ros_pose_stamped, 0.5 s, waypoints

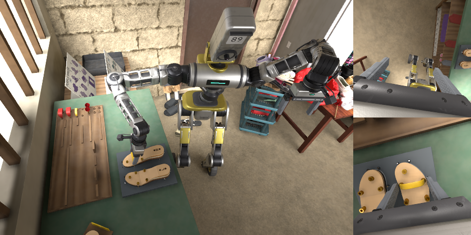R 361 -426 836, 6 -24 -97, -96 -26 1, 70. L 412 231 1230, 0 0 -100, 0 -100 0, 110. Base. Camera 983 -289 1787, -69 7 -72, 4 100 6
right_pose: {position: {x: 0.3610, y: -0.4261, z: 0.8362}, orientation: {x: 0.789, y: -0.601, z: 0.096, w: 0.079}}
right_gripper: {position: 0.0699}
left_pose: {position: {x: 0.4120, y: 0.2307, z: 1.2302}, orientation: {x: 1.000, y: 0.000, z: 0.000, w: 0.000}}
left_gripper: {position: 0.1100}
base: {forward: 0.0000, left: 0.0000, turn_left: 0.000}

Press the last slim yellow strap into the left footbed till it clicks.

right_pose: {position: {x: 0.3590, y: -0.4360, z: 0.8739}, orientation: {x: 0.789, y: -0.602, z: 0.096, w: 0.079}}
left_pose: {position: {x: 0.4120, y: 0.2307, z: 1.2299}, orientation: {x: 1.000, y: 0.000, z: 0.000, w: 0.000}}
